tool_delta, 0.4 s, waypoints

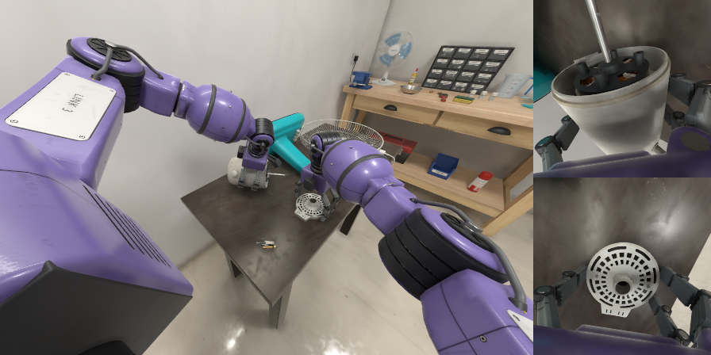R 168 492 450, 0 100 0, 71 0 -71, 115. L -67 446 581, -22 89 40, -13 38 -92, 120. Camera 501, 0 63 78, 100 0 0

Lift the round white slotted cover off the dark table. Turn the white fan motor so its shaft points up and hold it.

R493505463500500491496 L491486458496511501490
